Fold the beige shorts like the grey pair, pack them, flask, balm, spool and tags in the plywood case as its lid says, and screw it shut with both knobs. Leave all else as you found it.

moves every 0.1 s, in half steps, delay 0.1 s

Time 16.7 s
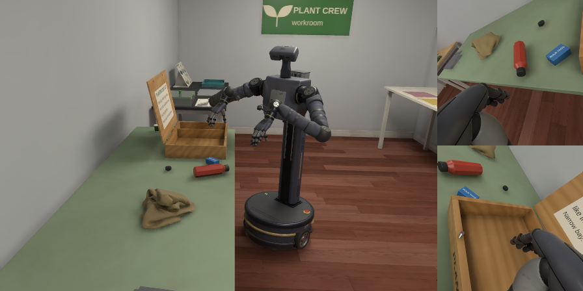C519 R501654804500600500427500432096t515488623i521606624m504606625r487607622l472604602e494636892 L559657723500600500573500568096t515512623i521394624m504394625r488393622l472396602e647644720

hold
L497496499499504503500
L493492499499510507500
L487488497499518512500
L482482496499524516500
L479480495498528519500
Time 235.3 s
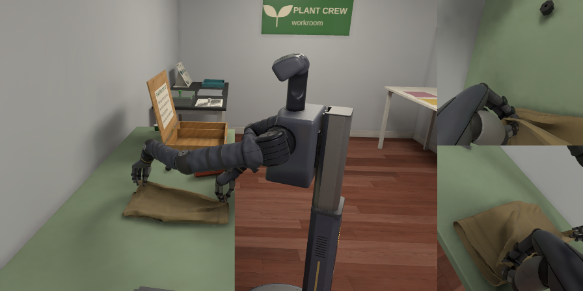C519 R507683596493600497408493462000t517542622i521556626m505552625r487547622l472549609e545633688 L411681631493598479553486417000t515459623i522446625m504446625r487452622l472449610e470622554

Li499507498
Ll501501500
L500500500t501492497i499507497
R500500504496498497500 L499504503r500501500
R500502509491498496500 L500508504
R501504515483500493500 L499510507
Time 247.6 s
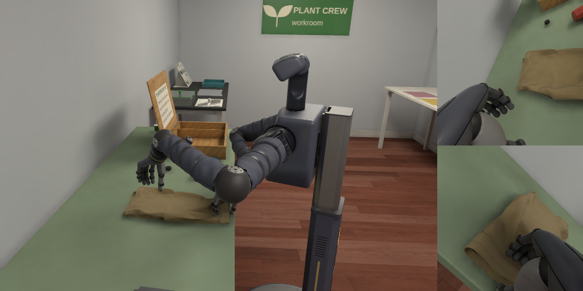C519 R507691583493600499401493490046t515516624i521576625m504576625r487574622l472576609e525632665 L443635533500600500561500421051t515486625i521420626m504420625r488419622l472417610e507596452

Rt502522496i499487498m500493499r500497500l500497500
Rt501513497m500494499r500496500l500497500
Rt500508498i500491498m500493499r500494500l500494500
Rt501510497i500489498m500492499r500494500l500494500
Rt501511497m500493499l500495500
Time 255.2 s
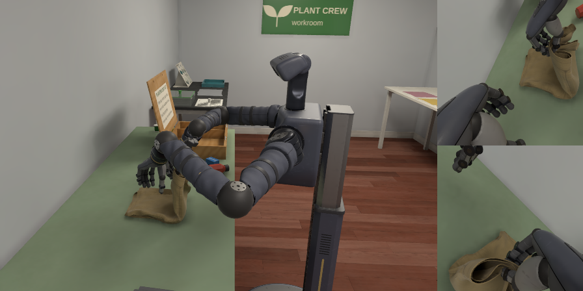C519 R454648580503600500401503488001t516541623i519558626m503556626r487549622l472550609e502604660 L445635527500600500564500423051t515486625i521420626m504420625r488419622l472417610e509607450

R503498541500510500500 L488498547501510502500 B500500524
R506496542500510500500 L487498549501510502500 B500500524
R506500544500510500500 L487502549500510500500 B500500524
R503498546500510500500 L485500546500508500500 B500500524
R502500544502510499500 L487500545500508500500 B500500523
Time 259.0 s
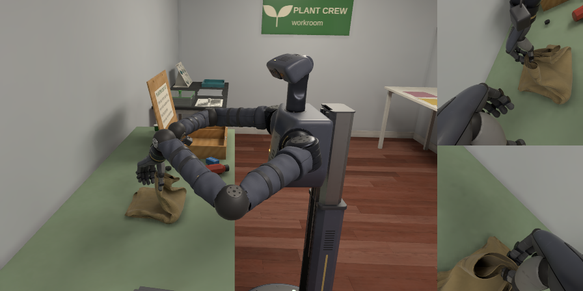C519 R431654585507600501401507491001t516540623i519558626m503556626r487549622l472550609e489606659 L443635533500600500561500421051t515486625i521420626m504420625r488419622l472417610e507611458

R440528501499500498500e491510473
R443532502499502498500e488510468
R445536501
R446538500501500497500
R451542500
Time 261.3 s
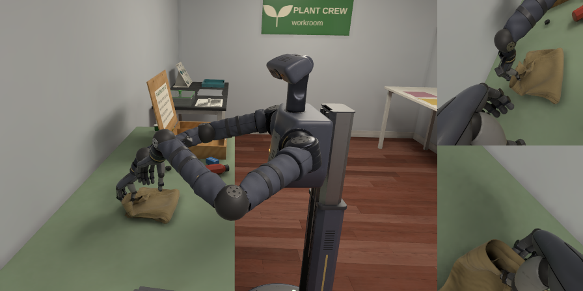C519 R404683585514599501401514493011t515534624i521560625m504560626r487560621l473560609e484618636 L443635533500600500561500421051t515486625i521420626m504420625r488419622l472417610e507612458

R500500500t500494500i500506500m500506500r500507500
hold
Rl500502500
hold
hold
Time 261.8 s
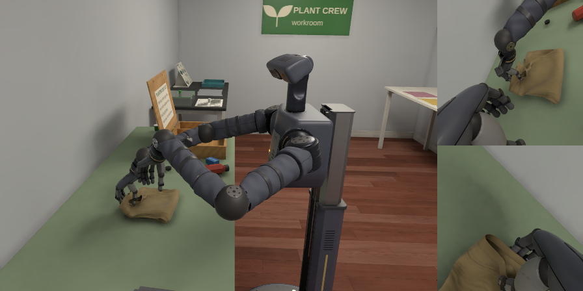C519 R403683585514599501401514493024t515528624i521566625m504566626r487567622l472568609e484618635 L443635533500600500561500421051t515486625i521420626m504420625r488419622l472417610e507612458

Rt500494500i500506500m500506500r500506500l500506500
hold
hold
hold
hold
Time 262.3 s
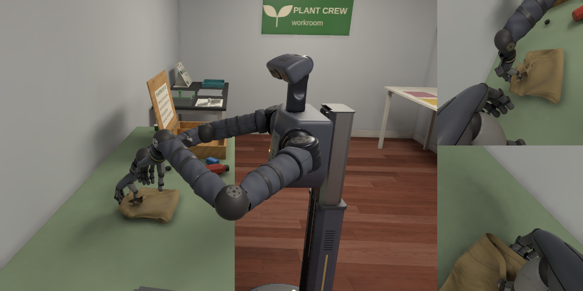C519 R404683585514599501401514493035t515522624i521572625m504572626r487573622l472574609e484619635 L443635533500600500561500421051t515486625i521420626m504420625r488419622l472417610e507612458

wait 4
R483496506500500504500t500499500l500501500
R467490510500500513500t500497500i500502500m500502500r500502500l500503500
R462480513498500523500
R465470515497500526500t500497500i500503500m500503500r500503500l500503500
R477458521497498521500t500498500e501480538
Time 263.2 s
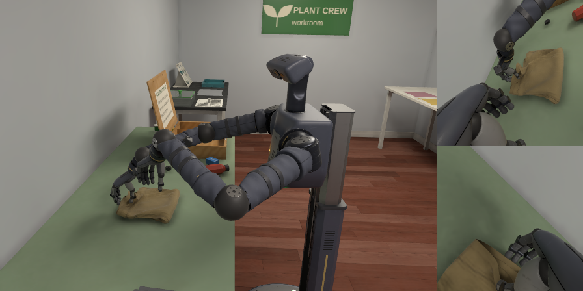C519 R397680587502600501400502493039t515520624i521574625m504574626r487574622l472577609e485618637 L443635533500600500561500421051t515486625i521420626m504420625r488419622l472417610e507612458

R491446522498498514500t500497500i500503500m500503500r500503500l500502500
R506440526499498507500i500502500l500502500
R519438524499496503500t500497500i500502500m500502500r500502500l500503500
R530440528500496500500l500502500
R538446530499496498500t500498500i500502500m500502500r500502500l500502500
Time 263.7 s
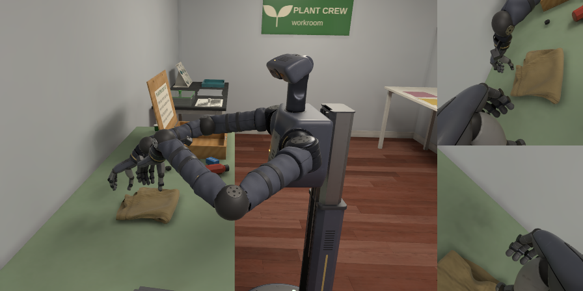C519 R397665593492600499401492490046t515516624i521577625m504577626r487578622l472580609e486611651 L443635533500600500561500421051t515486625i521420626m504420625r488419622l472417610e507611458

R547454530499494498500
R554462531499492498500t500498500i500502500m500503500r500503500l500502500
R561466532500492500500e530480568
R564470533502494499500t500498500i500502500m500502500r500502500l500502500e533478566
R564472533501494497500i500502500
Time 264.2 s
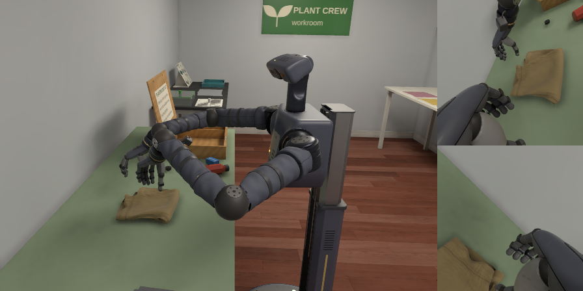C519 R411654602492600499402492484051t515514624i521579625m504580626r487581622l472583610e494606668 L443635533500600500561500421051t515486625i521420626m504420625r488419622l472417610e507611458

R563472531499492498500t500497500i500503500m500502500r500502500l500502500
R560472530499492498500i500502500
R557476529501494497500i500502500l501502500
R548478525500494500500
R539482519500496500500
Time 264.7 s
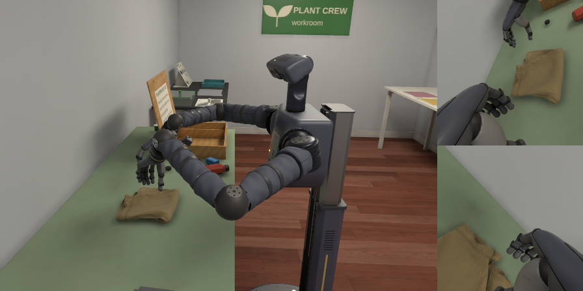C519 R427647610493600499403493479056t514511624i521583625m504582626r487583622l472585610e504603682 L443635533500600500561500421051t515486625i521420626m504420625r488419622l472417610e507612458

R523490511
hold
hold
hold
hold
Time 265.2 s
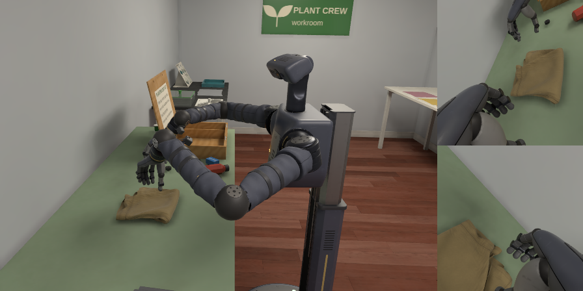C519 R431645612493600498403493477057t514511624i521583625m504582626r487583622l473586610e505603684 L443635533500600500561500421051t515486625i521420626m504420625r488419622l472417610e507612458

hold
R510508506m500501500r500501500 L503514519501494502500t500501500i500499500m500499500r500499500
R520518512t501499500 L503532537502486504500t500502500i500498500m500498500r500498500l500498500
R529528517499500503500 L506544551504476504500
R532532520i500501500m500501500r501501500l500501500 L507550559504470504500t500503500i500497500m500498500r500498500l500498500
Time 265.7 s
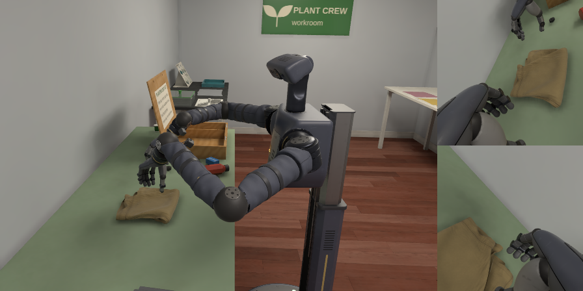C519 R434648614492600498403492478058t515510624i521583625m504583626r487584622l473586610e509604687 L444640540498600502569502428054t515488625i521419626m504418625r488418622l472415610e507615459

R537536520499500503500t500499500e531504527 L507554563503468505500t500502500
R537538520t500499500m500501500r500501500e534508528 L508558565504468507500t500502500i500498500m500498500r500498500l500498500
R534542519499500503500i500501500r500501500e531514522 L508562565505468506500
R530548516499500503500t500499500i500501500m500501500r500501500l500501500 L506564566505470506500t500502500i500499500m500498500r500498500
R526552512499498503500r500501500 L506564564503474505500i500499500
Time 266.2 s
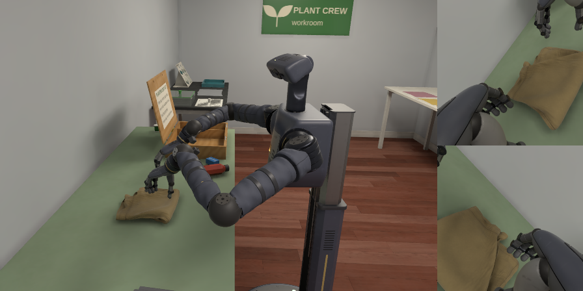C519 R444659619490599498403489478060t515510624i521584625m504584626r488585622l473587609e517608693 L446656557492600504587509451059t515490625i521416626m504416625r488416622l472413610e502625470

R522554509499500503500t500499500i500501500m500501500r500501500 L506566560503478505500i500498500l500499500
R520556508499500503500 L504564556503478505500m500499500r500499500
R516554505499500503500 L504560552501478506500
R515546504499500503500 L505552545500484504500
R513538503 L505544536501488502500l500499500
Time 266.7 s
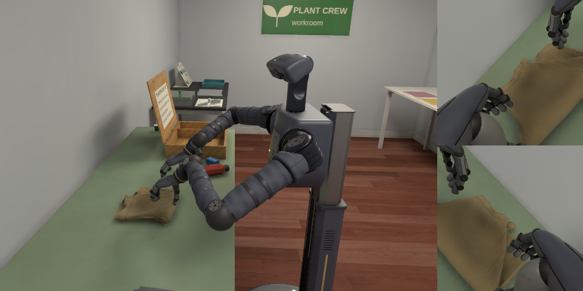C519 R448673620487599497404487477061t515509624i521585625m504585626r488586622l473588609e521613695 L447673572487599504594513469061t515491625i521415626m504415625r488414622l472412610e501638485

R508522503 L502526521501494502500
hold
Ll500498499
Ll500498499
hold
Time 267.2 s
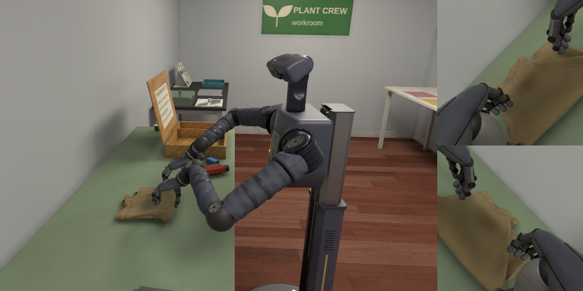C519 R450676621487599497404486477061t515509624i521585625m504585626r488586622l473588609e522615695 L447676575486599504595514471062t515491625i521415626m504415625r488414622l472412610e501640488

hold
R500506500 L500506500l499497499e497496499
R499516498 L500516500l499498499
R501526497 L499526498
R501532497 L499532498
R501534497e495510494 L502534499l500497499
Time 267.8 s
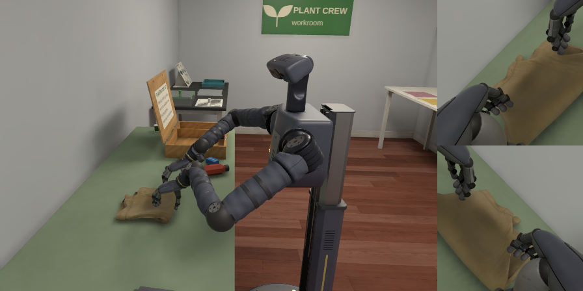C519 R449680620487599497404486477061t515509624i521585625m504585626r488586622l473588609e522617694 L447680574486599504595514471062t515491625i521415626m504415625r488414622l473414610e502642488

R501534497e495510494 L503534501
R501534497e496514493 L500534500
R502534499e499516494 L500534500
R500528500e500512496 L500526500
R500520500 L500520500
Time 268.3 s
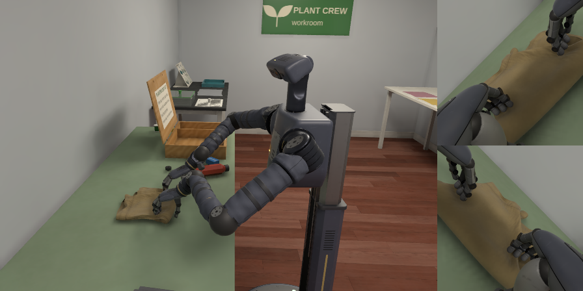C519 R449689620487599497404486477061t515509624i521585625m504585626r488586622l473588609e521620693 L447689575486599504595514471062t515491625i521415626m504415625r488414621l473414610e504645488

R502510499 L500512500
hold
Lt501501500
Rt500499500
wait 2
Rt500504501i500497500m500497500r500497500l500498500 Lt501497500i500503500m500503501r500503500l499499499
Rt500505500i500495500m500490500r500495500l500490500 Lt501490500i500511500m500510500r500510500l499507499
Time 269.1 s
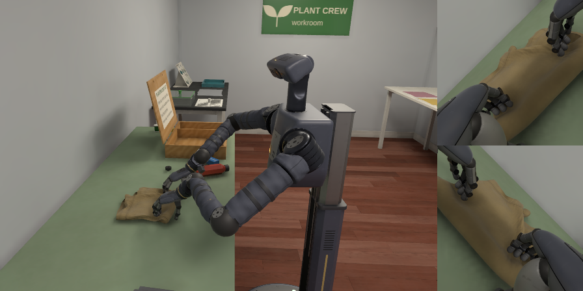C519 R450690620487599497404486477061t515509624i521585625m504585625r488585622l473587610e521621692 L447690575486599504595514471061t514491624i521414626m504415625r488415621l473414610e504645489

Ri500495500m500495500r500495500 Lt501494500i500503500m500502500r500505500l499504499
Ri500495500m500495500r500495500l500498499 Lt501484498i500508499m500504499r500505500l500504499
Rt500504500i500495500m500495500r500495500l500498499 Lt502474495i500513498m500507499r500504500l500503499
Rt500504500i500495500r500495500l500499500 Lt502472494i500516498m500509499
Rt500504500i500496500m500496500r500497500 Lt501479495i500516498m500510499r500507500l500506500
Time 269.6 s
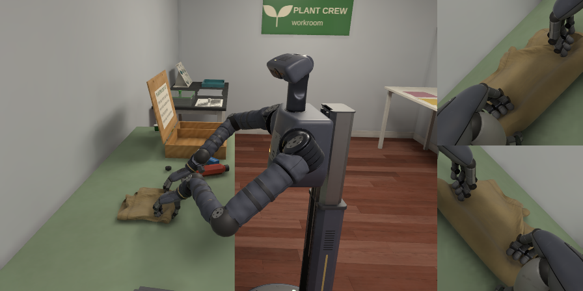C519 R450690620487599497404486477047t515515624i521577625m504577626r488577622l473578609e521621692 L447690575486599505595515471026t517466621i521426625m504424625r488424622l473422609e504645489

Ri500498500r500494500l500495500 Lt500492498m500509499r500508500l500507500
Rt501509499i500495499m500497499l500494500 Lt499501501i500508499r500508500l500508500
Rt500501500i500499500m500499500r500501500l500501500 Lt498505502i500505500m500505500r500507500l500507500
Rt500503500i500498500m500498500r500497500l500497500 Lt498506502i500503500r500505500
Rt500505500i500496500m500496500r500497500l500497500 Lt498505501r500504500l500503500
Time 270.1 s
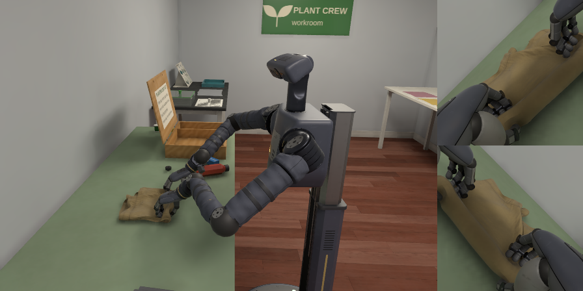C519 R450691620486599497404486477040t515520624i521575625m504576625r488574622l473575609e521621692 L447690575485599505594515471020t517466622i521431625m504430625r488433622l472432609e504645489

Rt500508499i500494499 Lt499501501i500503500l500502500
Rt501516496i500490498m500493498r500497500l500497500 Lt500491498i500508499m501505500
Rt502524493i499485497m500490498r500497500l500497500 Lt501481493i499513497m501508498
Rt502522493i499486497m500490498r500496500l500497500 Lt502478492i499514496m501509498r500503500l500502500
Ri499489498m500492499r500496500l500496500 Li499514496m500509498r500503500l500503500
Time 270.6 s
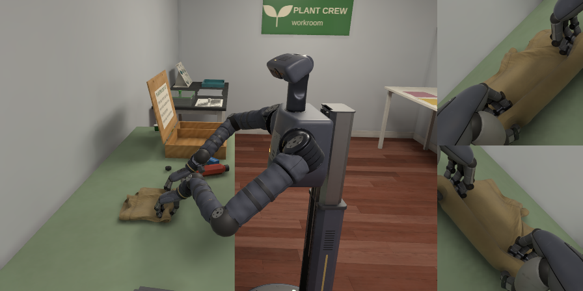C519 R450690620486599497404486477010t517541619i521564624m504567624r488567622l472569609e521621692 L447690575485599505594515471010t517459621i521434625m504434624r488435622l472434609e504645489

Rt501511496i500489497m500493498r500495500l500495500 L503508496m500508498
Ri500488497m500493499r500495500l500495500 Lt500486494i500514496m500508498r500503499l500502500
R499504503t501511496i500488497m500493499l500496500 Lt501485494m500508498r500504499l500502500
Rt501512496i499487497m500493499r500496500l500497500 Li499514496m500508498
Rt501513495m500493498l500497500 Lt501484493i499514496m500508498
Rt501514495i499486496m500492498r500496500l500497500 Li499515496m501508498r500503500l500501500
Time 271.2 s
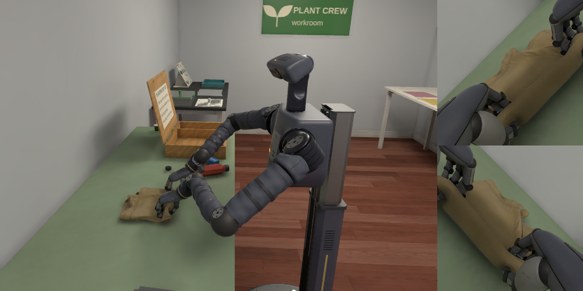C519 R450690620486599496404486477006t517542620i520562625m504562624r488560622l472561609e521621692 L447690575485599505594515471008t517459621i521436625m504436625r487438622l472438609e504645489

Rt501515494i500485495l500497500 Lt501483493l500501500
Rm500492498 Lm501509497r500504499
Rt501516493i500485495m500492497r500497499l500498500 Li499515495l500501500
Lt501482492i499516495m500510497r500504499l500502500
Ri499485495m500492497r500497499
Ri499484495
Rt501517493m501491497 Lt501481492
R500500504r500497500l500499500 L500504496498498496500r501504499
R500490504501500497500t501518492i499484494 L500494496497498495500
R497474504502500495500m500491497r500497499 L498478496497500495500i500516494l500501500
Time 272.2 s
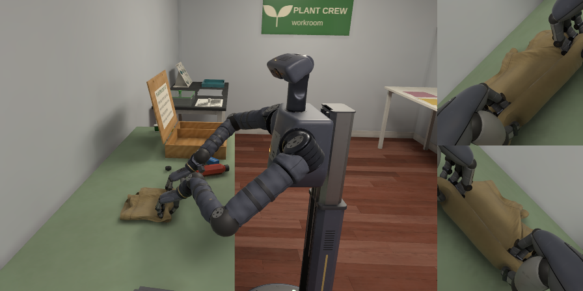C519 R450690620487599496404486477005t518542621i521562626m505561625r487557622l472557609e521620693 L447689575486599505595515471007t517459622i521437626m504438625r487441622l472441609e504645489

R496458502502502495500i499483494l500499500 L496460497497500495500i500516494m501509497
R492448502502502495500 L494450496497498495500t501481491
R487446502503500496500r501498500 L489448496497498495500
R483448502503500496500t501519492 L486448498498500496500e479468502
R480450501m500492497l500499500 L483450497498500496500e479466502
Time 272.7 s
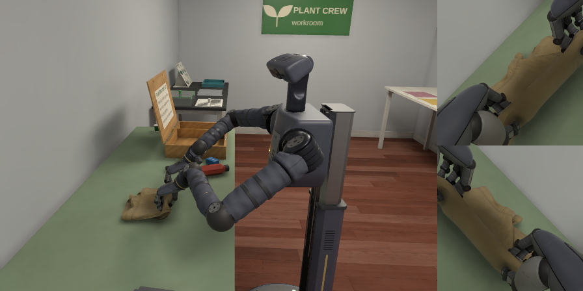C519 R448678620491600498403491477004t518541621i521561626m504559625r487556622l472556609e519615693 L445678575491600503595510471006t518459622i522437625m505439625r488442622l472442609e499639490

R483456502501500497500i499483494r500497499 L485456496498500496500t500480491
R487464502501500497500m500491496 L487464497i498516495
R492476502t500520491i499482493l500499500 L493476499499500498500m500509497l500501500
Lr500503499
R498496501500500500500 Li500517494
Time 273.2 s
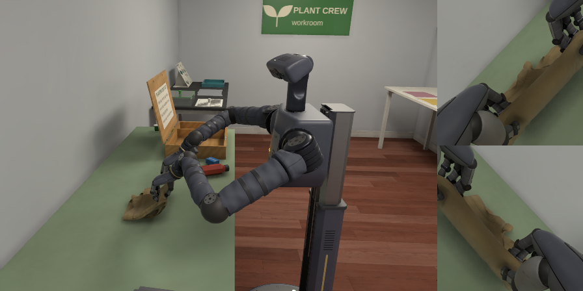C519 R445670620493600498403493477003t518542622i521561626m504559625r487555622l472555609e517611693 L443670575493600502595507471005t518459622i520438626m504439625r488442622l472442609e497634491

Lt501479490i500517494m500509496r500504500
Ri499482494 Ll500501500
hold
R501496502e497490499 L501496497
R499488503m501491496r500497499l501499500e498482501 L501488497e501488497
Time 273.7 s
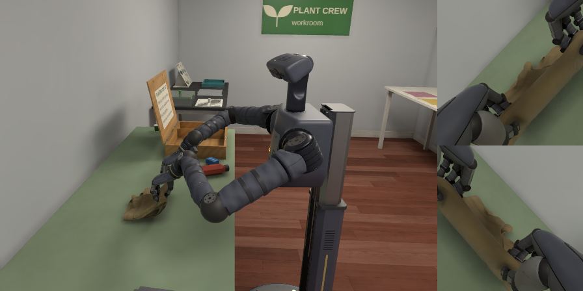C519 R445670620493600498403493477003t518541622i521560626m504558625r487555622l472555609e517611693 L443669575493600502595507471005t518459622i522438626m504440625r487443623l472444609e497634491

R499474503e500474500 L498476496e501476497
R501462502t501521490i499482493e500464500 L498464496e501464497
R501452502e500456500 L501454497e499456498
R501444502e500452500 L501444497e497452499
R499448503e500454500 L501448497e499454498
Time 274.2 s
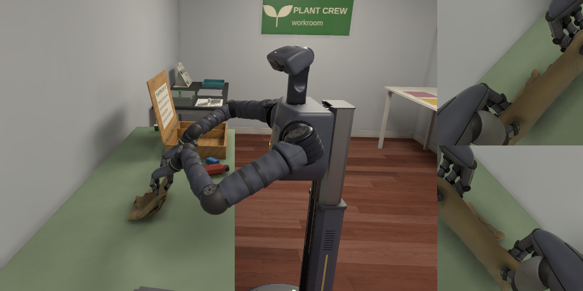C519 R445659620493600498403493477003t518541622i520560626m504558625r487554622l473554609e517601693 L442659575493600502595507471005t518459622i522438626m504440625r487443623l472444609e496624491

R499454503e500456500 L501452497e499454498
R501456502e500456500 L501456497e501456497
R501456502e500456500 L498456496e501456497
R501456502e500456500 L498456496e501458497
R501458502e500458500 L499456498e499458498
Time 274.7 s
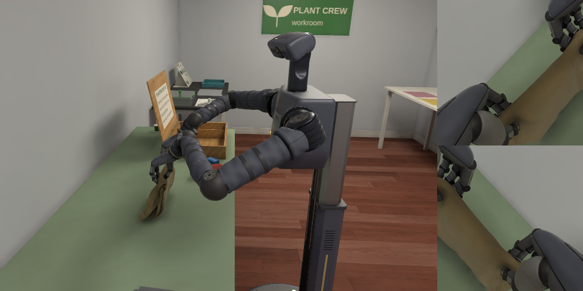C519 R445647620493600498403493477003t518541622i520560626m504558625r487554622l473554609e517589693 L442647575493600502595507471005t518459622i522438626m504440625r487443623l472444609e496613491

R501462502e500462500 L501460497e501460497
R499460503e500460500 L501458497e501460497
R498460501e500460500 L499460498e501460497
R500458500e500460500 L498458496e501460497
R501458502e500460500 L500460496e501460497
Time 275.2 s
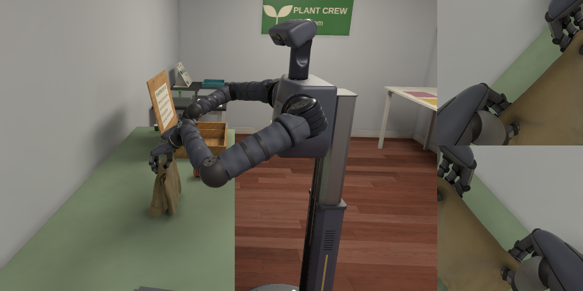C519 R444636620493600498403493477003t518541622i520560626m504558625r487554622l473554609e517578693 L442636575493600502595507471005t518459622i522438626m504440625r487443623l472444609e496602491

R501460502e500460500 L501460497e501460497
R501468502e500462500 L499466498e502462499
R501480502e499472498 L499478498e504472498
hold
R499498503
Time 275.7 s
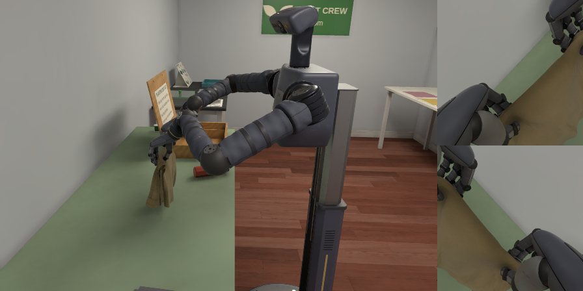C519 R445630620493600498403493477003t518541622i520560626m504558625r487554622l473554609e517570693 L443630575493600502595507471005t518459622i522438626m504440625r487443623l472444609e497594491

hold
hold
hold
hold
hold
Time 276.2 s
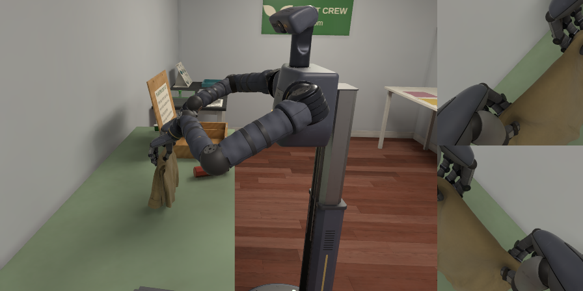C519 R445630620493600498403493477003t518541622i520560626m504558625r487554622l473554609e517570693 L443630575493600502595507471005t518459622i522438626m504440625r487443623l472444609e497594491

R500482496 L500482491
R499466489 L501466484500498500500
R498452483 L502454477
R501448479 L503448474501498502500
R500442478503498501500 L502442472
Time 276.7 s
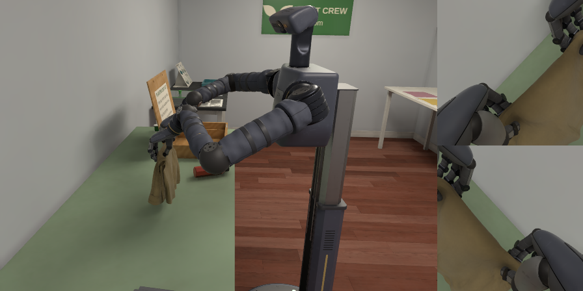C519 R444622616493600498403493477003t518541622i520560626m504558625r487554622l473554609e515568692 L443622571493600502596507472005t518459622i522438626m504440625r487443623l472444609e496591488

R500442478 L503442470500498500500
R500444473 L503444465500496500500
R502448468500498500500 L503448461
R502456459 L505456453498496501500e505472462
R501462453500498500500e468484471 L506462445
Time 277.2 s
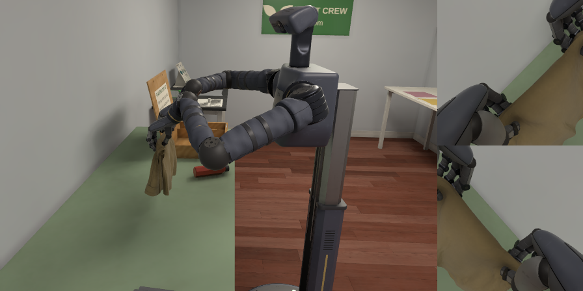C519 R445609608493600498403493475003t518541622i520560626m504558625r487554622l473554609e509564687 L444609563493600502596508474005t518459622i522438626m504440625r487443623l472444609e496585481

R500468446500498500500e462480465 L508468440500496500500
R501470444501496502500e463486463 L509470437500496500500
R502474445e465490462 L508474440
R500474451500498500500 L506472445500496500500
R502480459 L509480451
